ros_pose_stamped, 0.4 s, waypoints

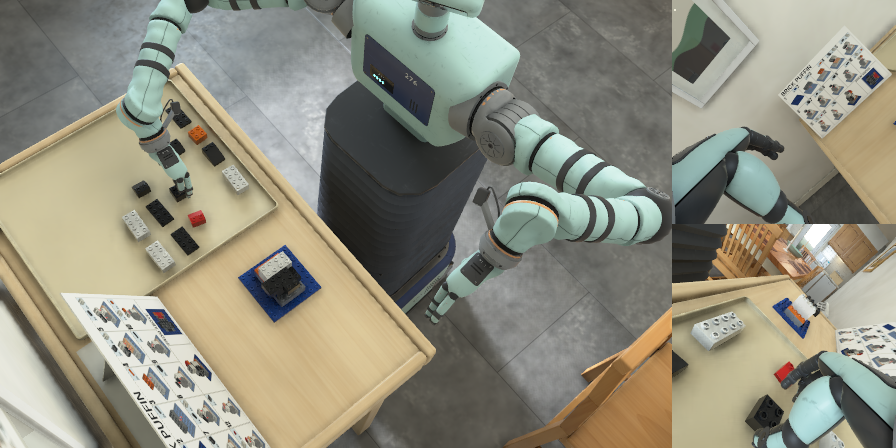R 493 -233 899, -1 0 -100, 14 99 0, 35, tips 13 7 104, 13 72 106, 5 36 62. L 399 395 1253, 0 0 -100, -100 0 0, 81, tips 13 10 103, 18 -89 104, 3 -90 105. Base. Camera 876 514 2324, -36 -28 -89, -72 69 7
right_pose: {position: {x: 0.4929, y: -0.2332, z: 0.8992}, orientation: {x: -0.071, y: -0.997, z: 0.001, w: 0.004}}
right_gripper: {position: 0.0348}
right_thumb: {thumb_x: 0.0125, thumb_y: 0.0066, thumb_z: 0.1042}
right_index: {index_x: 0.0130, index_y: 0.0717, index_z: 0.1056}
right_middle: {middle_x: 0.0054, middle_y: 0.0363, middle_z: 0.0619}
left_pose: {position: {x: 0.3988, y: 0.3946, z: 1.2533}, orientation: {x: 0.707, y: -0.707, z: 0.001, w: 0.001}}
left_gripper: {position: 0.0806}
left_thumb: {thumb_x: 0.0127, thumb_y: 0.0103, thumb_z: 0.1033}
left_index: {index_x: 0.0178, index_y: -0.0890, index_z: 0.1043}
left_middle: {middle_x: 0.0035, middle_y: -0.0895, middle_z: 0.1053}
base: {forward: 0.0000, left: 0.0000, turn_left: 0.000}

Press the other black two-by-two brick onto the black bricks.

right_pose: {position: {x: 0.4929, y: -0.2328, z: 0.8766}, orientation: {x: -0.076, y: -0.997, z: 0.000, w: 0.000}}
right_gripper: {position: 0.0240}
right_thumb: {thumb_x: 0.0125, thumb_y: 0.0136, thumb_z: 0.1042}
right_index: {index_x: 0.0130, index_y: 0.0640, index_z: 0.1056}
right_middle: {middle_x: 0.0054, middle_y: 0.0364, middle_z: 0.0620}
left_pose: {position: {x: 0.3989, y: 0.3944, z: 1.2533}, orientation: {x: 0.707, y: -0.707, z: 0.001, w: 0.001}}
base: {forward: 0.0000, left: 0.0001, turn_left: 0.000}
